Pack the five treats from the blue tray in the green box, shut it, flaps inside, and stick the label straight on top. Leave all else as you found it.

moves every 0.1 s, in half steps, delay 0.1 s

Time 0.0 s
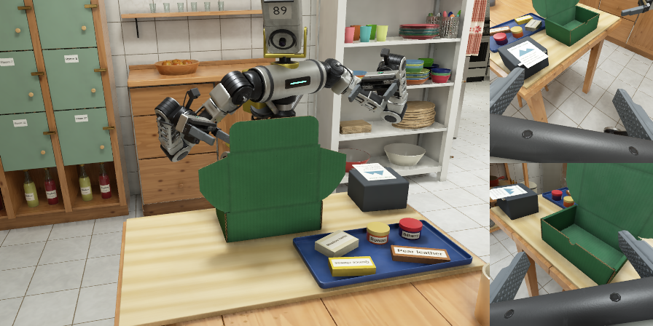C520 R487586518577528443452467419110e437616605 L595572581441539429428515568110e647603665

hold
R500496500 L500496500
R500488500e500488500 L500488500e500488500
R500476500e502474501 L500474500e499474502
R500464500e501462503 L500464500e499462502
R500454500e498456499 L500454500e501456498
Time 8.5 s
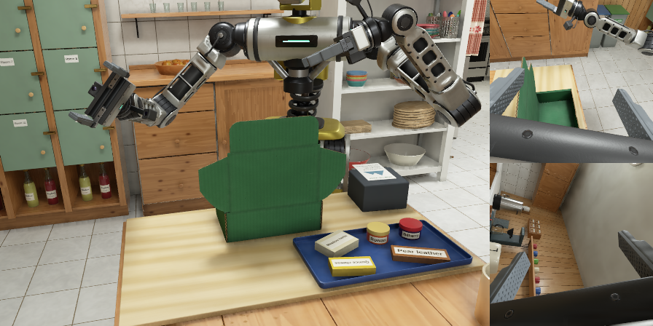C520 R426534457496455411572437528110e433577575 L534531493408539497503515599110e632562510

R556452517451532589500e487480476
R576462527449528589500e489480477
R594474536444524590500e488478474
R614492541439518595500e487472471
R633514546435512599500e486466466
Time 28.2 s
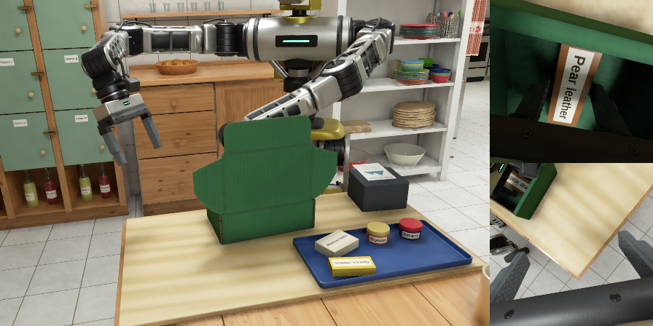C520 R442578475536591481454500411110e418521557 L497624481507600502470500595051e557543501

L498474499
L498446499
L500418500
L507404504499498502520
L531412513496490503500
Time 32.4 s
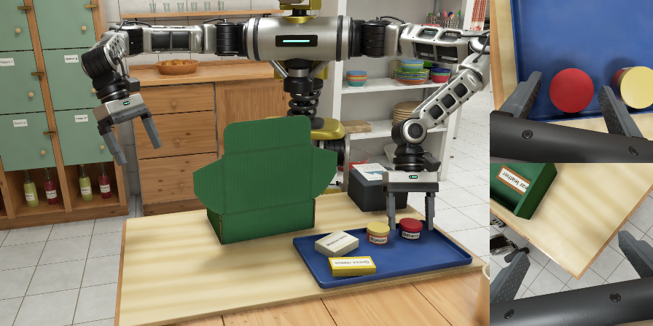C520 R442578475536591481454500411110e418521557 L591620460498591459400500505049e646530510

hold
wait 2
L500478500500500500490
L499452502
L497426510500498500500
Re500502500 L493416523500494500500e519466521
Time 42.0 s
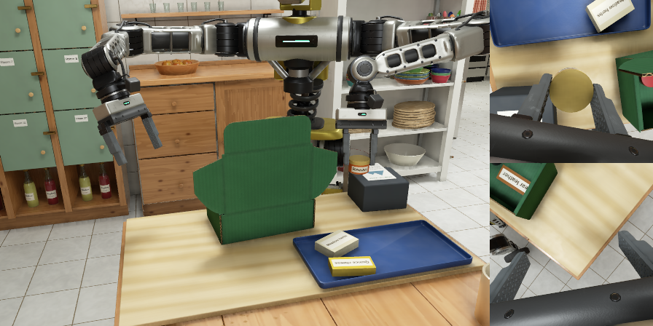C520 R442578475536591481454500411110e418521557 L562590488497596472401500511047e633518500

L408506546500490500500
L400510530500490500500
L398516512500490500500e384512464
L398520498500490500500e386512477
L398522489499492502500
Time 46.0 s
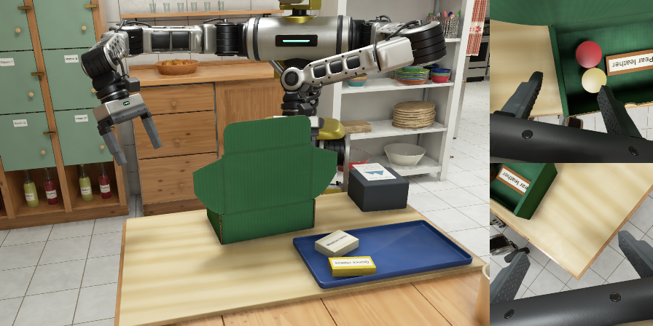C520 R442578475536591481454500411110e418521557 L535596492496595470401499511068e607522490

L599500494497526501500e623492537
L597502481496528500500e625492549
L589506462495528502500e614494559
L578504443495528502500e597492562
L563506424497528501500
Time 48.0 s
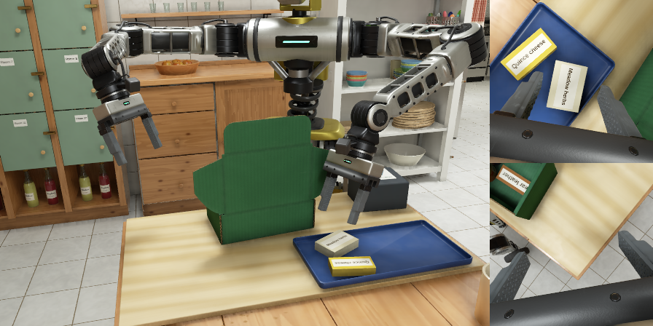C520 R442578475536591481454500411110e418522557 L546605448468591475438500579068e621525493

L490562493
L493564492e474528494
L496558496e476528495
L498544499
L500524500
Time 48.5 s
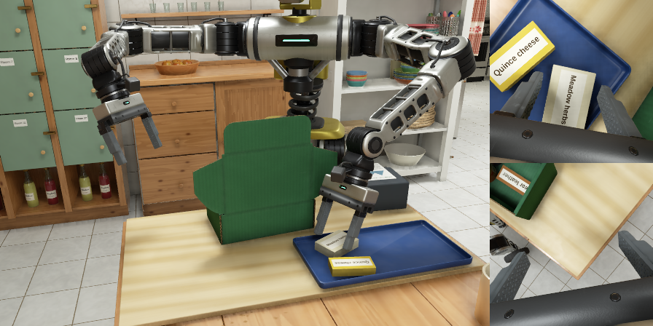C520 R442578475536591481454500411110e418521557 L544621447468591475438500579068e615534492

L500506500
hold
L500500500500500500477
hold
hold
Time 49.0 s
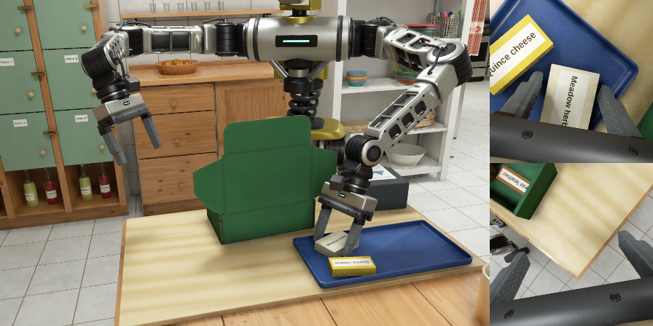C520 R442578475536591481454500411110e418521557 L544623446468591475438500579054e614534492

hold
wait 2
L500476500500500500490
L502450501
L516428504500496500500
L533420510500492500500
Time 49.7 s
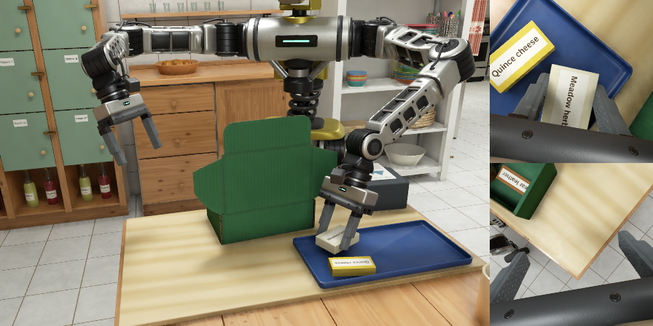C520 R442578475536591481454500411110e418521557 L545616447468591475438500578052e618529493

L561434517500486500500
L585460527502480501500e573468537
L591478541502474501500
L581482558500470500500
L553486578501468498500
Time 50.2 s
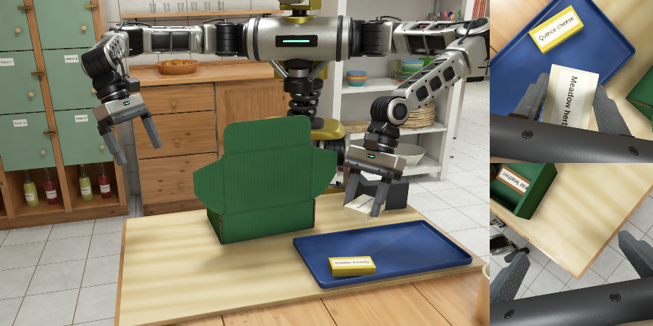C520 R442578475536591482454500411110e418521557 L564602454473591469425500566052e639521503

L522490594501470498500
L495494600501472498500
L479496601503474499500e492508494
L470496601502474501500e475506479
L464496598500474500500
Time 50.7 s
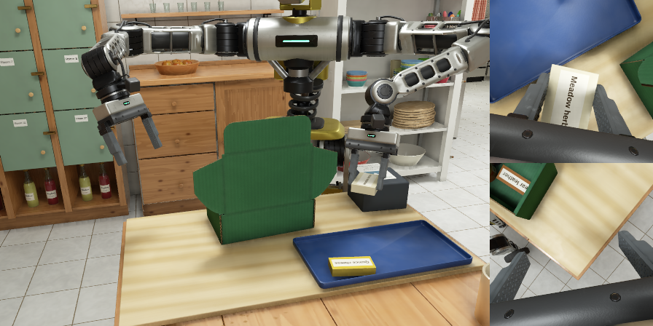C520 R442578475536591482454500411110e418521557 L566600479482591463410500543052e642523506

L451498589500472500500
L437498573502470501500
L421500541503466499500e373524437
L408500510501466498500e363520447
L402500482500470500500e376520467
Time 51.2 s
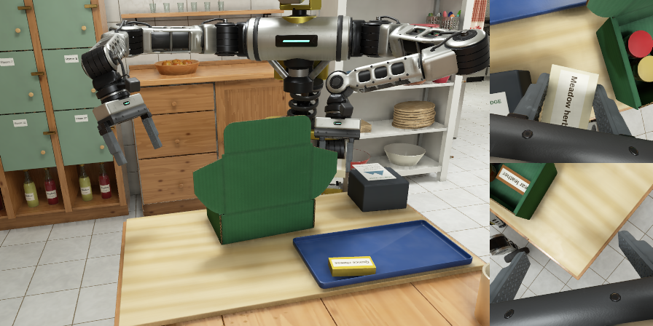C520 R442578475536591481454500411110e418521557 L550599498494591460401500516052e613529491

L403502465499474502500e395514481
L407502458499476502500
L407500454500476500500
L407500454500476500500
L407502454499478502500
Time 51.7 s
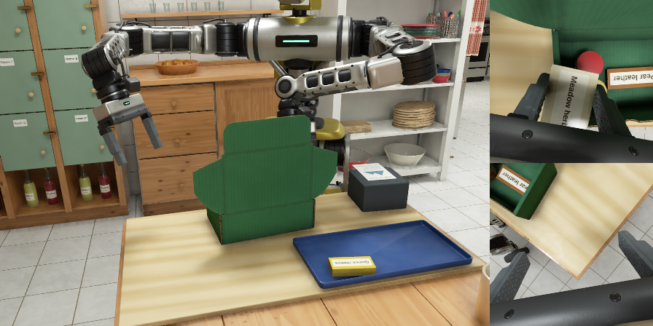C520 R442578475536591481454500411110e418521557 L524599488504591460400501491052e586533489

L409502454499478502500
L413500454499478502500
L427500463499482502500
L447500471499488502500
L474500485499494502500
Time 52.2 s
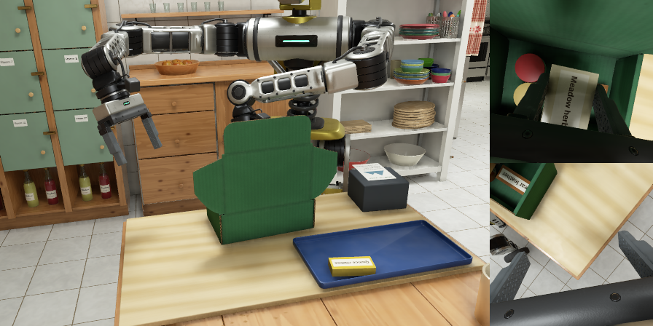C520 R442578475536591481454500411110e418521557 L501600478512592462404501472052e565536496

L492500494
hold
hold
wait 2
L501500498
L501502498
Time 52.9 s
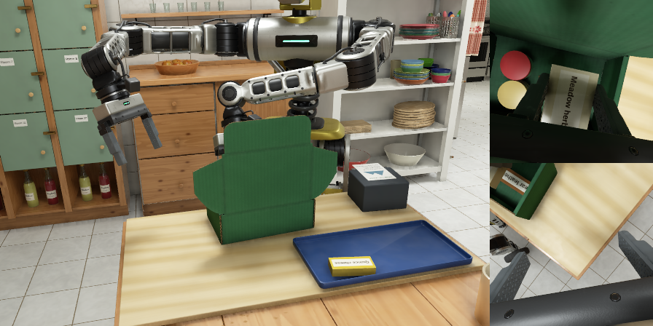C520 R442578475536591481454500411110e418521557 L499600477512592461405500470052e564536496

hold
hold
hold
L500516500
L500536500
L500556500
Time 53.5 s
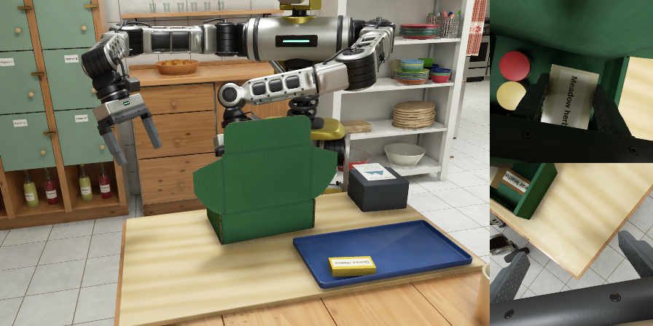C520 R442578475536591481454500411110e418521557 L499602476512592462405500470052e563538497

L500564500498500499500
L499558502
L500544500
L500534500
L500528500500500500513
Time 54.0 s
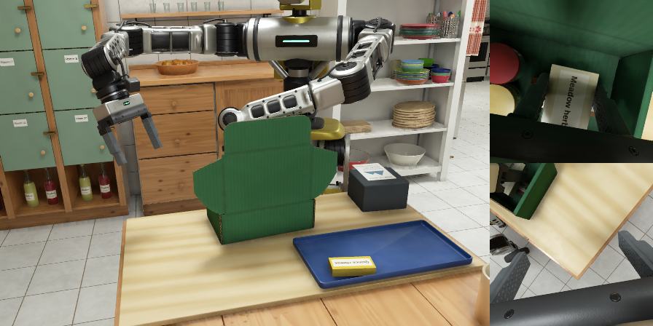C520 R442578475536591481454500411110e418521557 L499617476512591461405500470052e561546499

L500516500
hold
hold
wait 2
L500476500
L500450500
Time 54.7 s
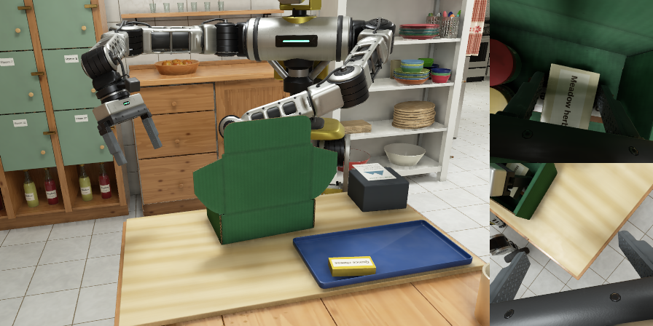C520 R442578475536591481454500411110e418521557 L499619476513591461405500470065e561546500

L502424501
L512410504500500500540
L541426516500502500540
L572454527500504500533
L590478534503504499500e586474471
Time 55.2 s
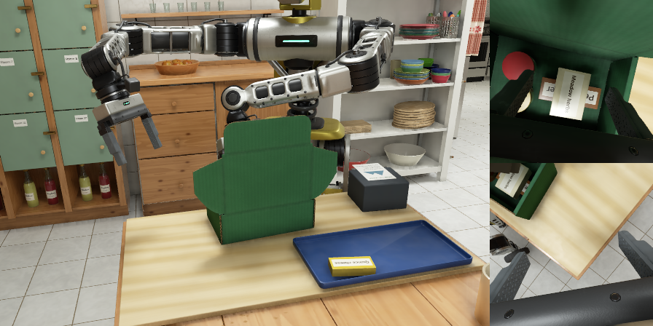C520 R442578475536591481454500411110e418521557 L505600479511591460404499471107e572535493

L598492538503506499500e587482479
L601500539501506498500
L602500538500504500500
L602500538501504498500
L603500536501506498500
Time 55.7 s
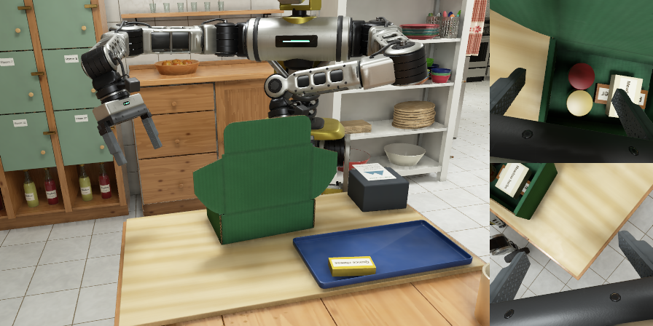C520 R442578475536591482454500411110e418521557 L532597488509591460403499476107e597532489

L604502525501506498500
L606502511501506498500e607488522
L606504493501506498500e615480533
L603504478501506498500e618480546
L597504462500506500500e612484558
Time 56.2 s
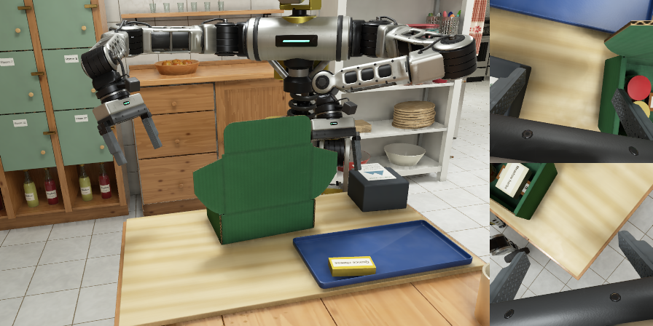C520 R442578475536591481454500411110e418521557 L560598490507591460402500482107e627529496

L590504449500506500500e600486563
L576506433501506498500e575490555
L559506418500506500500e547488539
L526510408500506500500
L490512403500508500500
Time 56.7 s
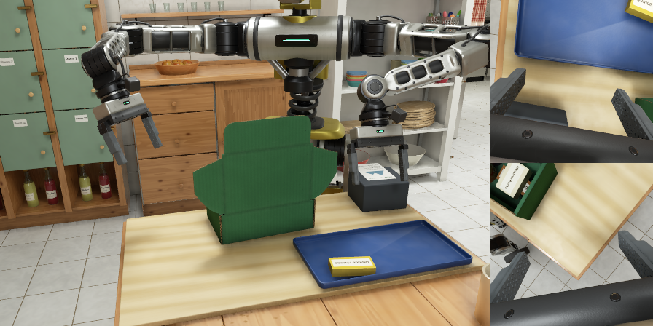C520 R442578475536591481454500411110e418521557 L580599472505591460401500488107e644525507

L457512407500508500500
L440512414500506500500
L431510419500504500500
L428510420498504499500e418504454
L428510420498506499500
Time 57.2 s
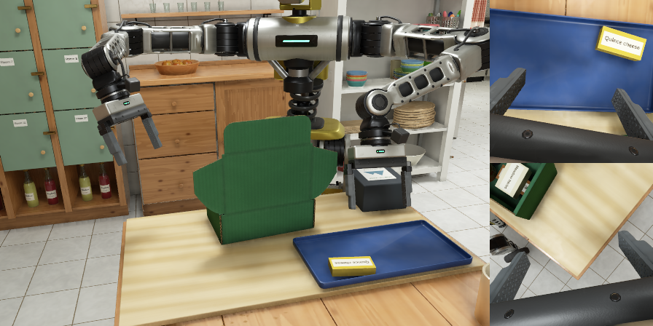C520 R442578475536591481454500411110e418522557 L566602448503592460400500494107e625527495

L429510422499506502500
L441508439499504502500
L457506456
L476502477500502500500
hold
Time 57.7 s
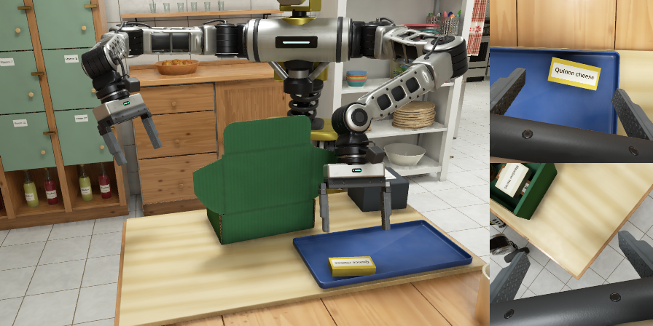C520 R442578475536591481454500411110e418522557 L551605432501591460400500497107e609531490

hold
L499502502
hold
hold
hold
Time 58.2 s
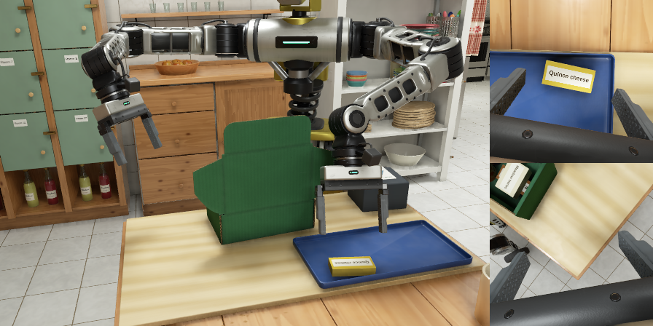C520 R442578475536591481454500411110e418522557 L551605432501592460400500498107e609531490

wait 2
L500524496
L499548488
L500564487
L500564487
L501556494
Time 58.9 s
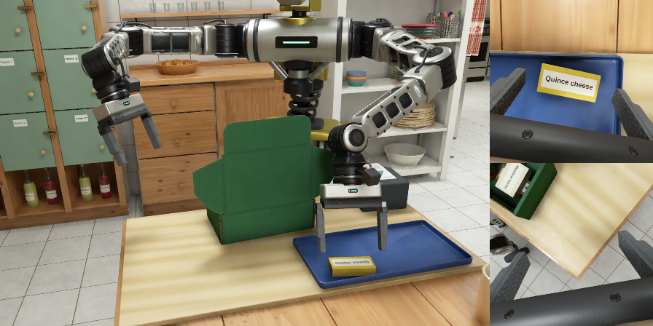C520 R442578475536591482454500411110e418522557 L551617429501592460400500498107e604538490

L501544498
L500524500
hold
hold
L500500500498500499469
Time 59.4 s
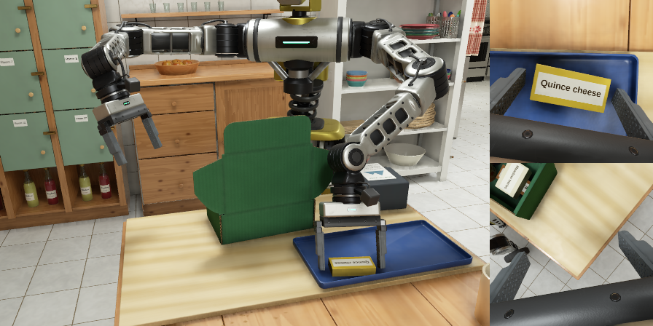C520 R442578475536591481454500411110e418522557 L551623429501592460400500498107e602542491

hold
hold
hold
hold
hold
L500500500500500500490
hold
L501498498
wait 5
L500476500
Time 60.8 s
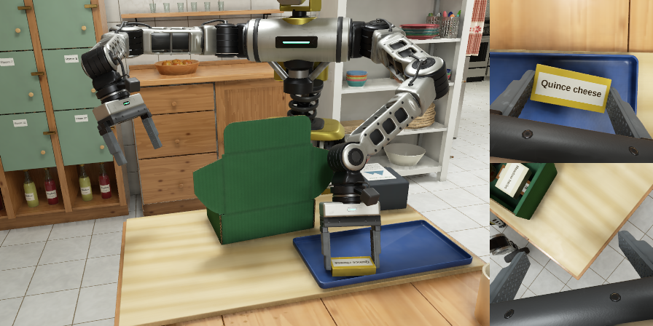C520 R442578475536591481454500411110e418522557 L551623429501591459400500498084e602542491

L503448504e519464498
L513424515e537448498
L526418533502498501500e555446503
L546440556502496501500e577456516
L562464573502494501500
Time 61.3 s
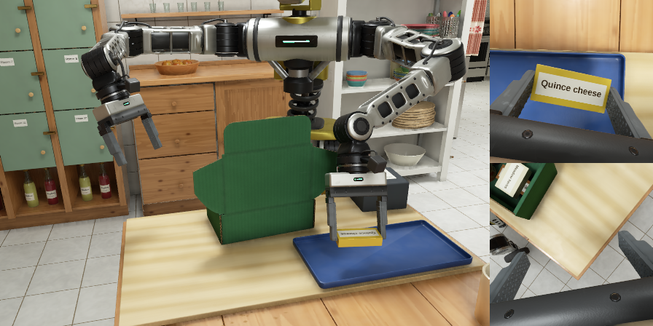C520 R442578475536591482454500411110e418521557 L557606435501591459400500497084e615530492

L570482584500494500500
L570490589501494498500
L562488591503494499500
L555488597502492501500e568490543
L538490604500492500500e551494537
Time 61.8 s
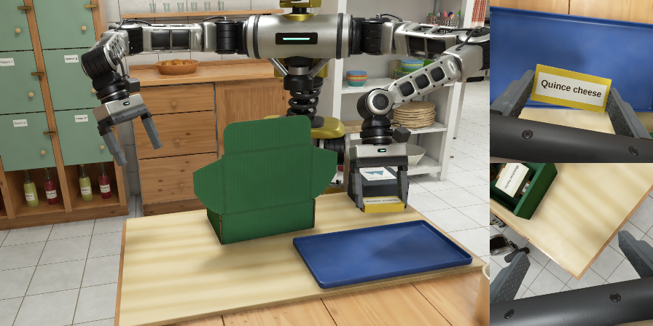C520 R442578475536591481454500411110e418521557 L574601459503591459400499491084e637526502

L517492609501494498500e532498525
L491492607501494498500
L469496603503492499500
L441498587503492499500
L419500564500492500500e407516440
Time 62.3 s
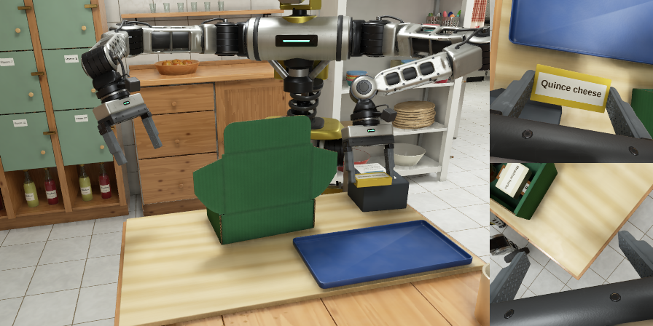C520 R442578475536591481454500411110e418521557 L570599486506591460401500484084e636528501

L401500533500494500500e383514439
L394500507500494500500e379516451
L390502492502494501500e381516465
L390502483502494501500
L393500478500494500500
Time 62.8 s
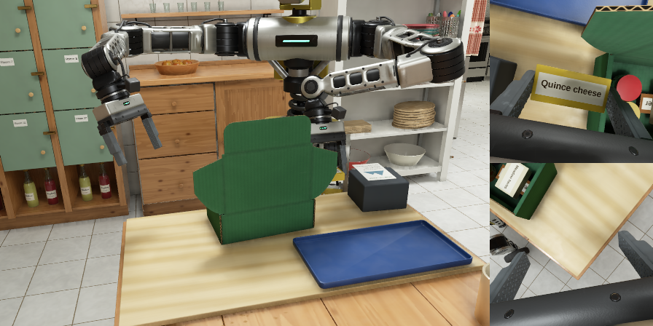C520 R442578475536591482454500411110e418521557 L542600489509591461403500478084e604532489

L393500478499496502500
L393500478499496502500
L393500478499494502500
L393500478499494502500
L394500479499496502500
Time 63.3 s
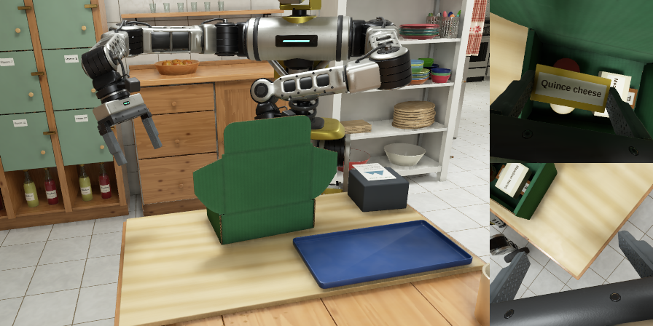C520 R442578475536591481454500411110e418521557 L512600483512592462404500472084e576536492

L413500481497496501500
L437500487
L469500491
L491500496
L499500497500500500500
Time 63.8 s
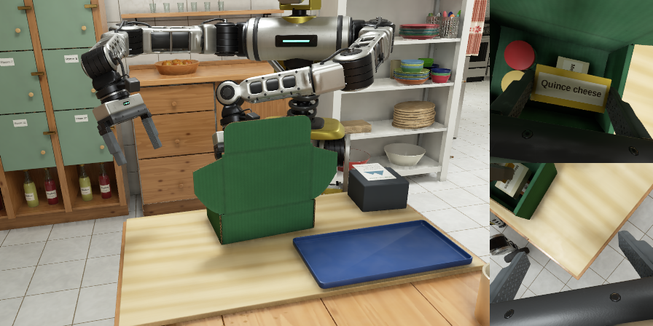C520 R442578475536591481454500411110e418521557 L498600481512591461405500470084e563537497

hold
hold
L500520500
L500542500
L500552500
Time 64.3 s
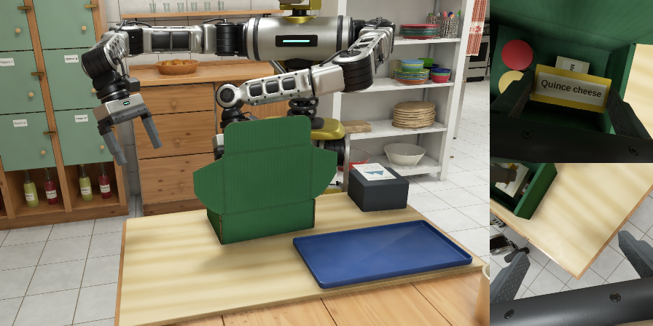C520 R442578475536591481454500411110e418521557 L498604481513591461405500470084e562539497

L503552499
L503544499
L500534500500500500512
L499516502
hold
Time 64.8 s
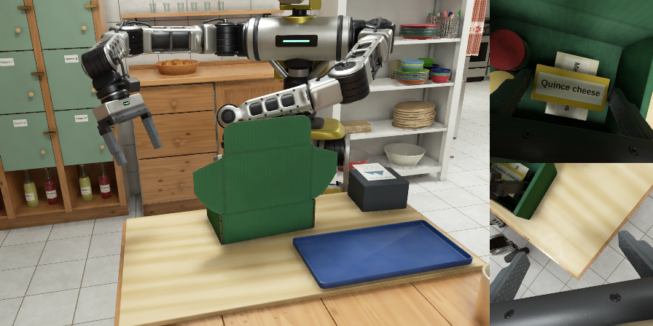C520 R442578475536591481454500411110e418521557 L498615481513591461405500470096e561544499

L500500500
hold
hold
hold
R479492505501496503460 L500480500
R454482511502490505460 L500456500500502500464
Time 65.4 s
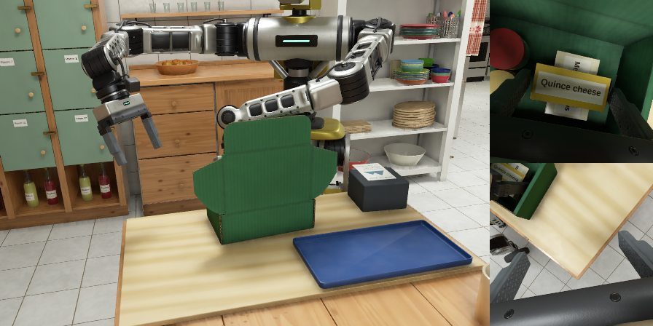C520 R441578475536592482455500411110e418521557 L498614481513591461405500470096e561544499

R429472516501484507460 L501430503500504500500
R413466521503482508489 L501418507502508501500
R405462524502480510500 L504428515503518499500
R408462523502480510500 L504450522504528497500e518462487
R424470518503484508500 L505464525504534497500
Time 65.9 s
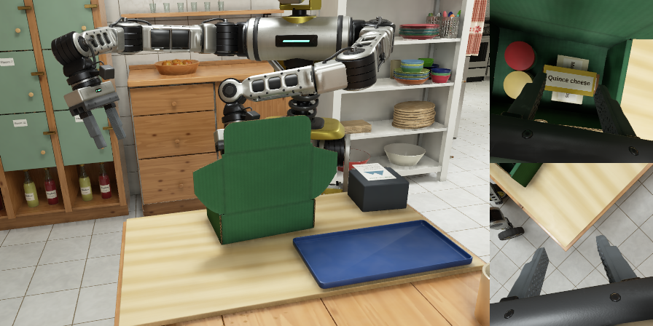C520 R420569481532594488469499405060e418518557 L499596483508592461402501480060e565533495

R445480513504488506500 L504470527504534497500
R472490506 L506472528504534496500
R490496502499498502500 L504472527504532497500
L503476521503526499500
R500500500 L504484515501518498500
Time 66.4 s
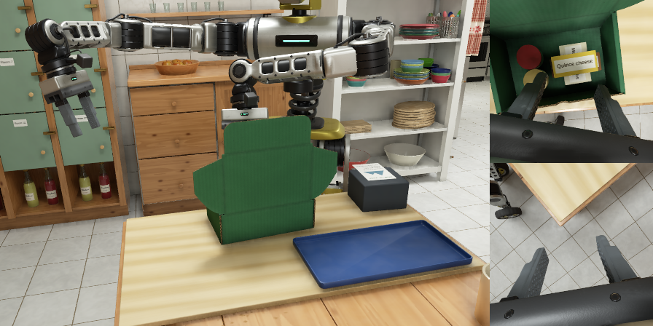C520 R410565483529595492476499403060e419517555 L500588491499593463401503511060e571528492

L503492508501510498500
hold
hold
hold
B499500504
B494500516
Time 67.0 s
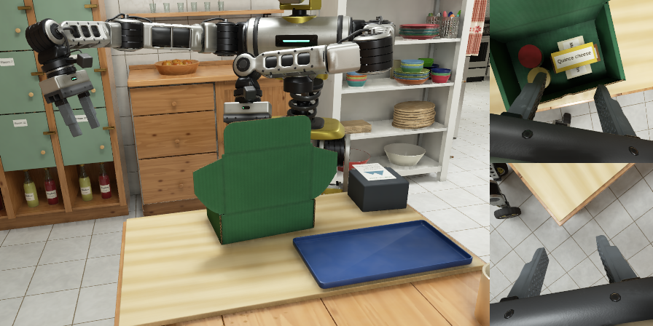C520 R410565483529595492476499403060e419517555 L501586492497593463402504518060e572527492

B488500533
R504498500 B483499549
L502500501500498500500 B479499560
R501500498500498500500 B477499565
R501500498 L502500501 B477499565
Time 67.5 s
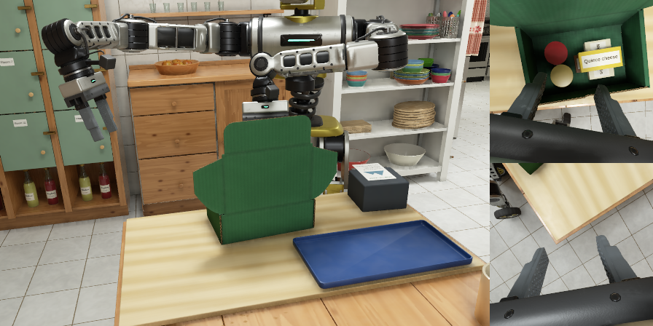C520 R430565471530595497493499400060e429517542 L518587494503593463400504500060e590527509

B479498559
R500500500 B483499549
R497500501 B488499534
R497500501 L498500499 B494500517
R496502500
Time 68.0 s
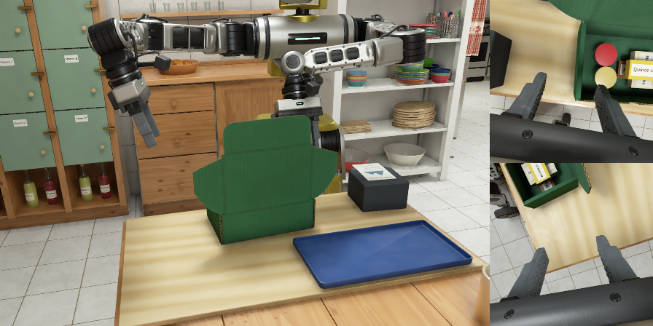C520 R455565462530595502512499401060e439517532 L537587501510593464402504482060e603527525

R496502500500502500500 L496500498
hold
L500500500500502500500
hold
hold
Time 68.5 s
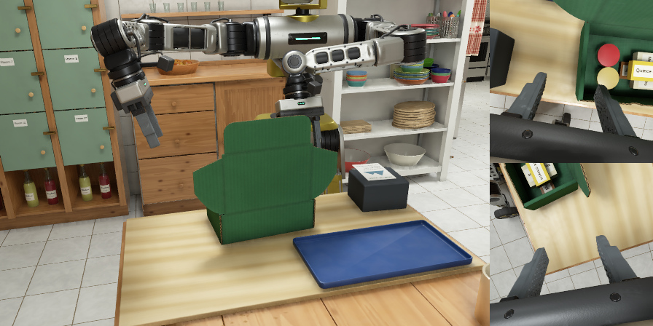C520 R454565462530595502511499401060e438517533 L536587501510593465402504483060e603527525

hold
R521506493499494502475 L503492495500508500475
R544512484499488506500 L507482490503518499500
R569516474499482511500 L511472483504528500500
R583520468499478511500 L514466480504534500500
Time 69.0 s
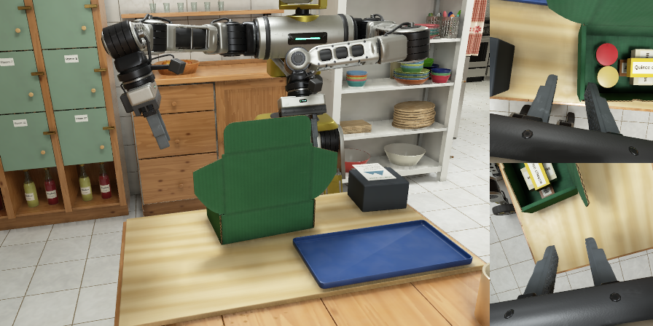C520 R463567458526597504519499402035e443517528 L537583499506594465400505495035e606525525

R574518472500480509500 L514464480504536497500
R555514480499484506500 L513464479504536497500
R528508489498492504500 L513466479504538500500
R509502496499498502500 L513470478504538500500
L513476478505538498500
